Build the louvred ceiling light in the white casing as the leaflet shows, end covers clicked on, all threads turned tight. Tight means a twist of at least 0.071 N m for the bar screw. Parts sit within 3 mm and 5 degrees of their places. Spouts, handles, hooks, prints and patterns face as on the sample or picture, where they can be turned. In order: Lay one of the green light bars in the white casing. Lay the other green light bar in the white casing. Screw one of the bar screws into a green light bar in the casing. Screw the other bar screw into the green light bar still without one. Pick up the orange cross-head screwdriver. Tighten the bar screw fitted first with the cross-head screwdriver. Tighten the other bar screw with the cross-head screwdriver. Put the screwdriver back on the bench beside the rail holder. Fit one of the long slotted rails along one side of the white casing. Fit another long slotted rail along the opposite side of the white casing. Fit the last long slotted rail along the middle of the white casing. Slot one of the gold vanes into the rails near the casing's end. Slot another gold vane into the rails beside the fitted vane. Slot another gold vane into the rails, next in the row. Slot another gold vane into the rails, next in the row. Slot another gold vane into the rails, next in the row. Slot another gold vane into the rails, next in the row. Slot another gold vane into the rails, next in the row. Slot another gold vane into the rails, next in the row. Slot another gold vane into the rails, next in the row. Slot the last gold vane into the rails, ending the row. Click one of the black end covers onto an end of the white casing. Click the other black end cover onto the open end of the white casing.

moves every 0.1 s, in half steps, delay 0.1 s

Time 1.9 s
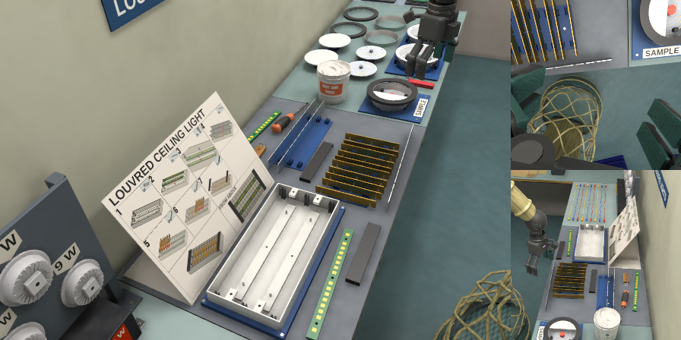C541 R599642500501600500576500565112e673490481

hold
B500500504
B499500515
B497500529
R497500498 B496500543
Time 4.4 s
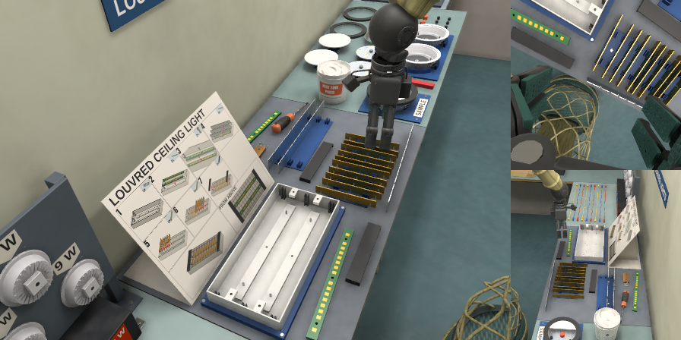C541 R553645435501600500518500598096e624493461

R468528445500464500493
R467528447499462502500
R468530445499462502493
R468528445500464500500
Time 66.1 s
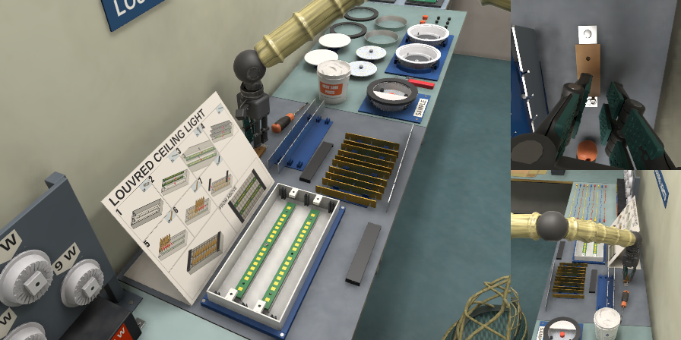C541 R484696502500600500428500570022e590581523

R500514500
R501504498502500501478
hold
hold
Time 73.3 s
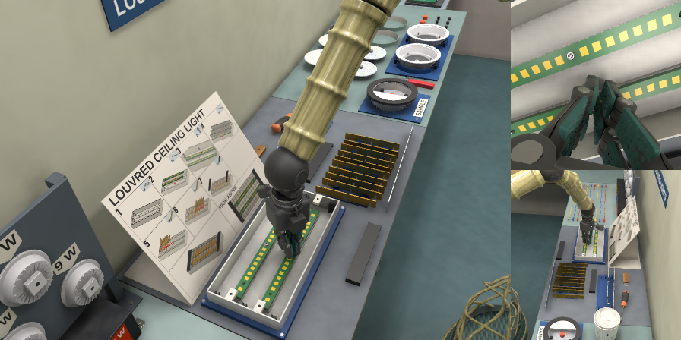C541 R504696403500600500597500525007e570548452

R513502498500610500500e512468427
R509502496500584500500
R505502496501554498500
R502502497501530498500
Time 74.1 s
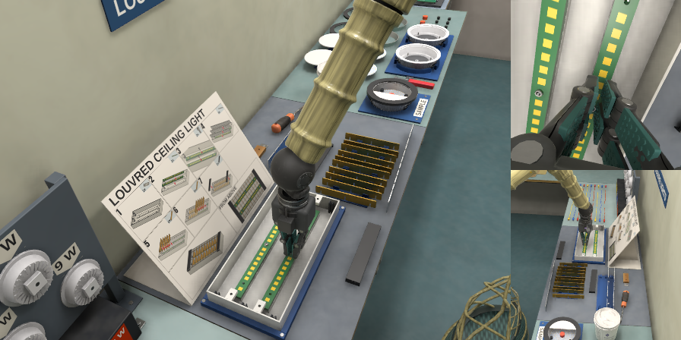C541 R506696402500600500589500455007e572542437

R498502499500498500510
hold
R500502500
hold
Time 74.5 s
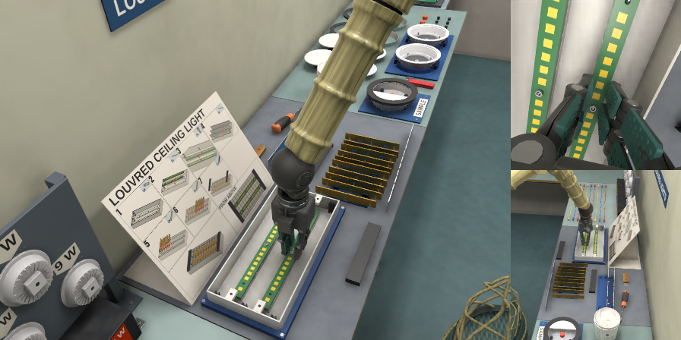C541 R506696402500600500589500455017e572542437

R497500501500482500500
R494498501500450500500e493512538
R492498502500422500500
R489498503500402500500e489528566
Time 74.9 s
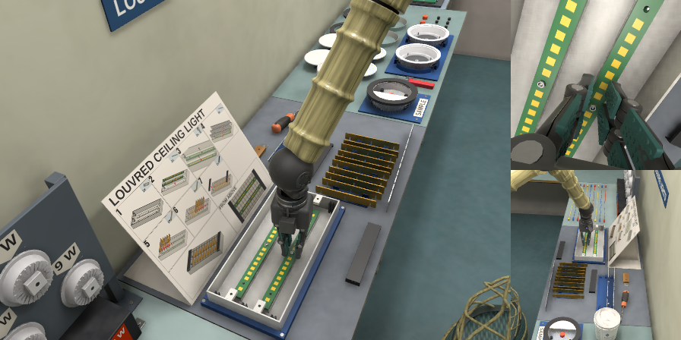C541 R505696403500600500600500497017e571544444

R489500498500392500500e489536571
R487500494500390500500e489538566
R488500493500388500500e489542559
R491500492502390501500e491542556
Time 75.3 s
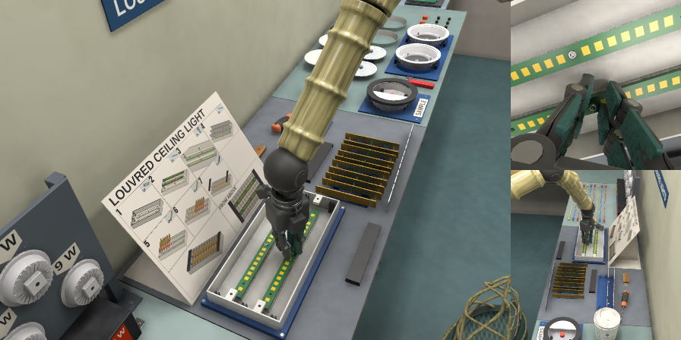C541 R503695402500600500576500565017e568553458

R495500490502390501500e492542551
R495500490500390500500e493540545
R497500489500390500500e495538539
R500500486500388500500e495540535
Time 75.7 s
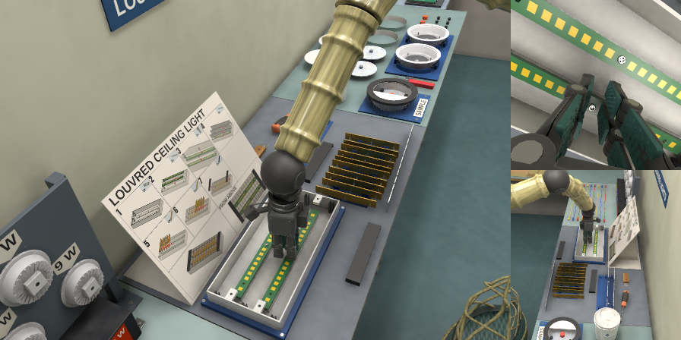C541 R502695399500600500493500600017e567562468

R503500488500388500500e496538533
R506502487500390500500e497536531
R508500491500390500500e498532527
R511500490500388500500e499530525
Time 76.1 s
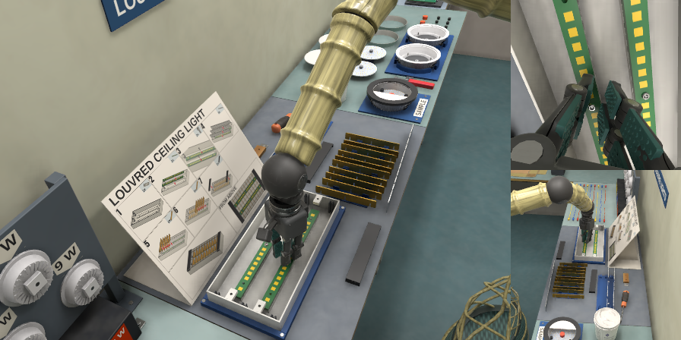C541 R503695397500600500421500561017e566569475

R511500493500390500500e500528526
R512500496502392501500e500528526
R513500498502394501500e501526524
R513500501500396500500e502522523
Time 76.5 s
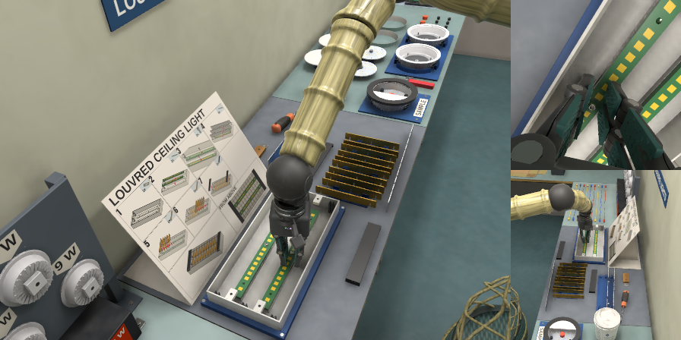C541 R505695396500600500400500494017e566575480

R510500504500396500500e504520524
R511500505501394498500e504522524
R510502506501394498500e506532532
R506500509500396500500e507538535
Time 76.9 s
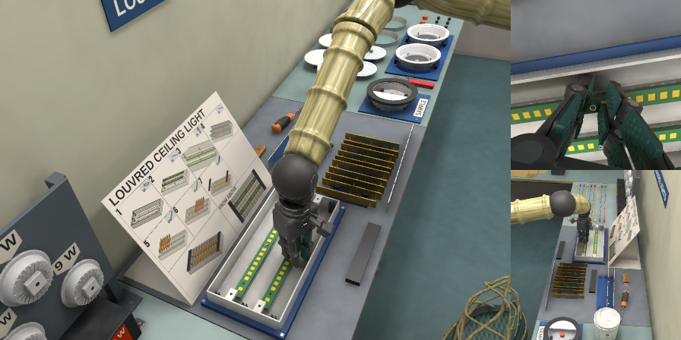C541 R507695397500600500434500425017e567581486

R505500510500398500500e507530530
R504500512500400500500e505522522
R502500508500400500500e503514514
R501502510502408501500e503514511
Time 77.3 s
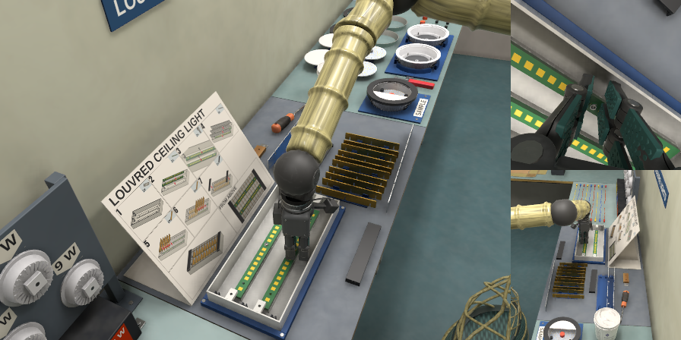C541 R508696400500600500513500401017e568586491

R498500511502418501500e504510512
R499498506500448500500e504506509
R500498500500480500500
hold
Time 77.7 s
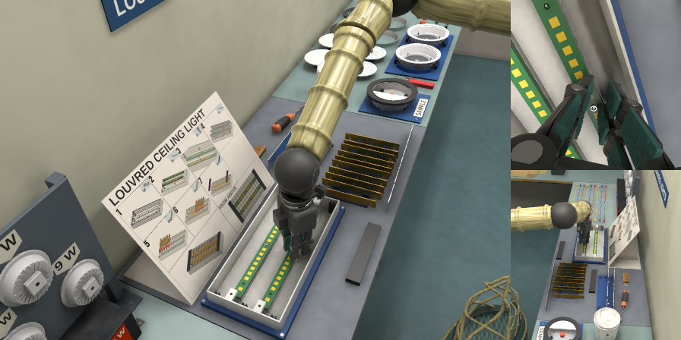C541 R508695401500600500544500410017e569587493

hold
R500502500
R500504500500500500483
hold
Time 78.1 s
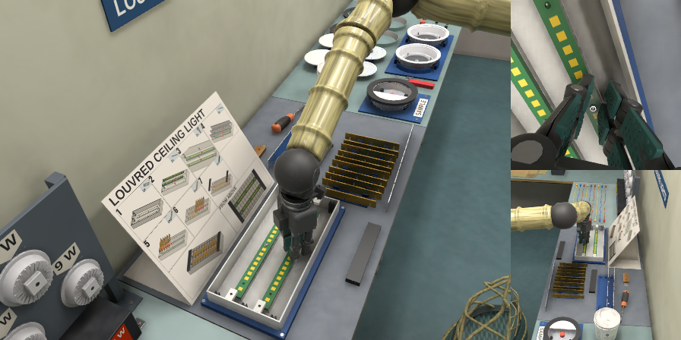C541 R508696401500600500544500410008e569588493

hold
hold
R501500498500506500500
R500500496500528500500
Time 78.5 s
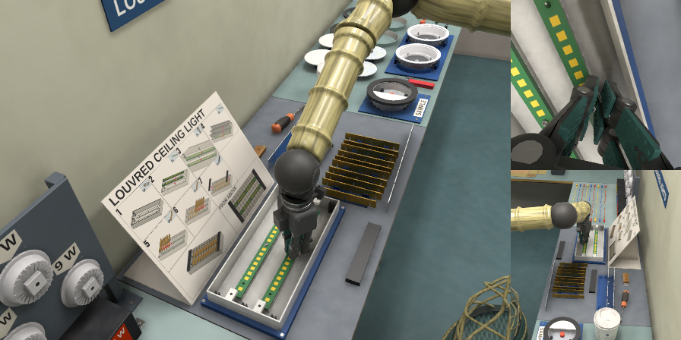C541 R508696401500600500542500409007e569587493

R501500494498556499500e497498493
R501500491498580499500
R500500488500592500500e495490485
R497500486500598500500e494488482
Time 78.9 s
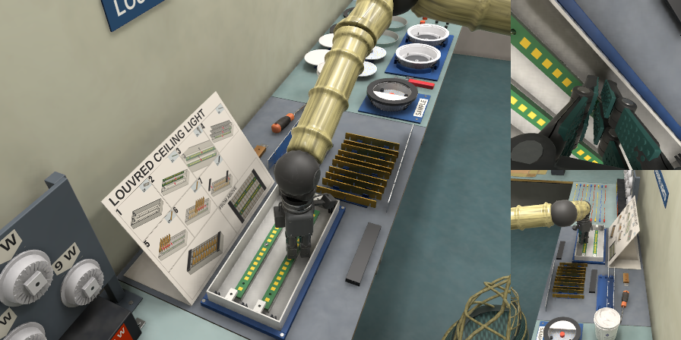C541 R508696399500600500489500401007e568585490

R496502488500602500500e494488482
R493502489499604502500e496484483
R492502490499604502500e495484481
R491502492497602501500e495484481
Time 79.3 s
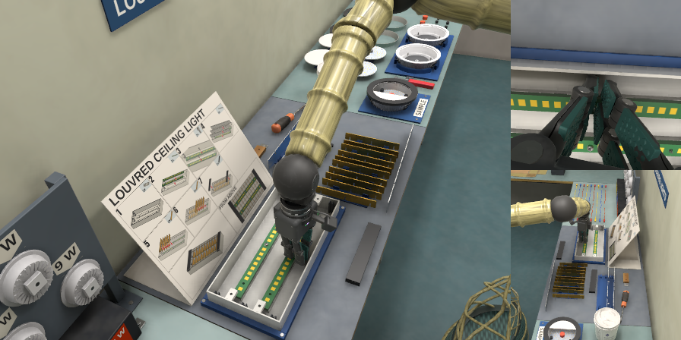C541 R507696396500600500417500445007e567582486

R490502494497602501500e495484481
R489502495500604500500e497480479
R488502497500606500500e497482479
R488502500500608500500e498478480
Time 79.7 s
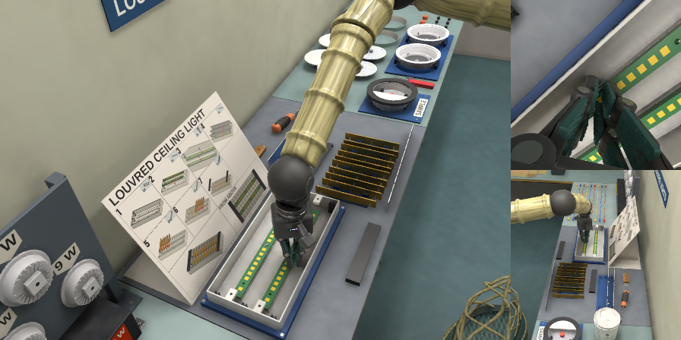C541 R504696396501600500402501521007e566578481

R489502503499608502500e498478480
R490502505499608502500e500474481
R491502506500608500500e501472479
R493502507500608500500e501472479
